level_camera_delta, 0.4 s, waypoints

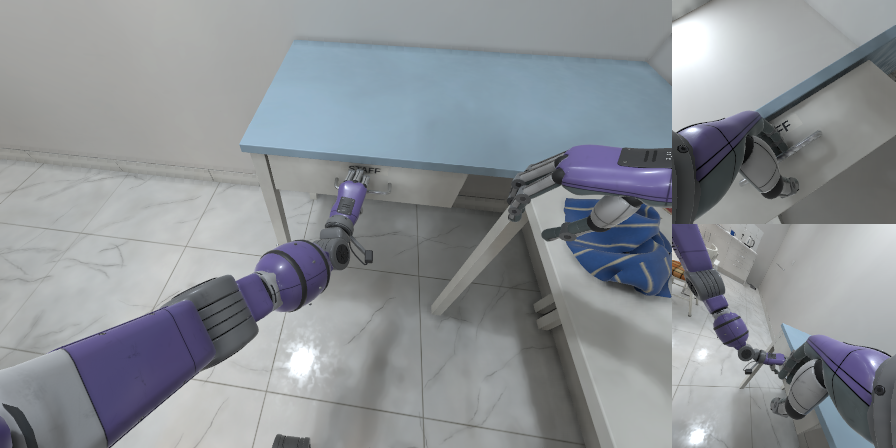R 256 294 215, -14 98 11, -77 -18 62, 30, tips 15 24 124, 21 69 125, 4 70 125, -12 70 121. L 68 554 504, 26 57 78, -17 82 -55, 41, tips 15 -19 124, 20 -76 125, 5 -73 123, -12 -75 119. Base. Head 9 54. Camera 1266, 0 81 58, 100 0 0

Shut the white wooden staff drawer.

R500501501500500500501t500500500i500500500m499500500r499499501 L499495505500500500511t500500500i501496502m498482503r499490502 B500500500
